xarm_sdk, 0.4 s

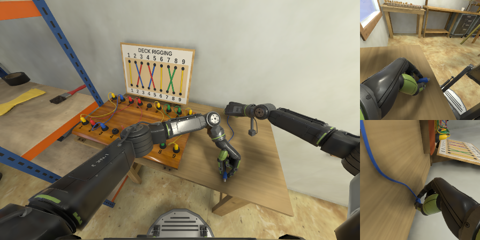R 637 -301 22, 65 -19 -73, 30 95 1, 2, tips 15 35 124, 16 60 125, 6 43 71, -10 40 63, -21 40 57. L 286 -187 23, -64 21 -74, 29 96 1, 3, tips 16 -34 124, 16 -59 125, 6 -44 69, -10 -40 61, -21 -40 55. Base. Head 0 46. Camera 105 -4 520, 69 0 -72, 0 -100 0
right.set_servo_cartesian([637.1, -300.7, 21.8, 178.9, 42.8, 162.0])
right.set_gripper_position(16)
right.move_thumb(15.1, 34.7, 123.8)
right.move_index(15.8, 59.8, 125.1)
right.move_middle(6.4, 43.4, 71.4)
right.move_ring(-10.0, 40.4, 63.3)
right.move_little(-20.9, 39.7, 57.0)
left.set_servo_cartesian([286.5, -186.7, 23.0, 178.8, -42.0, 163.9])
left.set_gripper_position(26)
left.move_thumb(15.7, -33.7, 124.1)
left.move_index(15.9, -59.2, 125.3)
left.move_middle(6.5, -43.9, 69.2)
left.move_ring(-9.8, -39.9, 61.3)
left.move_little(-20.7, -39.6, 54.9)
base.move(0.0, 0.0, 0.0)
head.move(0.0, 45.9)

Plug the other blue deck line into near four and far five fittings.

right.set_servo_cartesian([622.0, -268.0, 85.5, 173.4, 33.3, 152.5])
right.set_gripper_position(0)
right.move_thumb(16.1, 43.7, 120.8)
right.move_index(17.7, 50.8, 122.1)
right.move_middle(6.5, 43.5, 66.3)
right.move_ring(-9.9, 40.4, 59.3)
right.move_little(-20.9, 39.9, 54.1)
left.set_servo_cartesian([301.7, -158.5, 82.1, 174.3, -32.2, 171.1])
left.set_gripper_position(0)
left.move_thumb(16.7, -45.0, 120.5)
left.move_index(17.5, -48.4, 121.5)
left.move_middle(6.5, -43.9, 65.4)
left.move_ring(-9.7, -40.9, 57.5)
left.move_little(-20.8, -39.9, 52.2)
